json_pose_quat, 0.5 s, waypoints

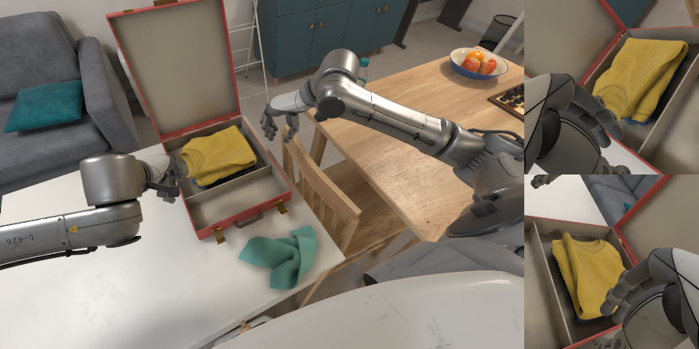R 558 -281 183, 1 1 -100, 72 70 1, 24, tips 15 31 134, 25 71 135, 6 71 135, -11 71 131. L 524 25 153, 0 0 -100, -90 43 0, 28, tips 15 -28 134, 25 -73 136, 7 -73 135, -11 -73 131. Base. Head -24 53. Camera 123 -32 682, 54 -25 -80, -41 -91 0
{"right": {"position": [0.558, -0.281, 0.183], "rotation": [0.002, 0.389, 0.921, 0.004], "gripper": 0.024, "thumb": [0.015, 0.031, 0.134], "index": [0.025, 0.071, 0.135], "middle": [0.006, 0.071, 0.135], "ring": [-0.011, 0.071, 0.131]}, "left": {"position": [0.524, 0.025, 0.153], "rotation": [0.002, -0.535, 0.845, -0.001], "gripper": 0.028, "thumb": [0.015, -0.028, 0.134], "index": [0.025, -0.073, 0.136], "middle": [0.007, -0.073, 0.135], "ring": [-0.011, -0.073, 0.131]}, "base": [0.000, 0.000, 0.000], "head": [-0.425, 0.930]}

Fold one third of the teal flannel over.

{"right": {"thumb": [0.016, 0.031, 0.134]}, "left": {"position": [0.425, 0.052, 0.153], "rotation": [-0.001, -0.333, 0.943, -0.001], "gripper": 0.029, "ring": [-0.011, -0.074, 0.131]}}
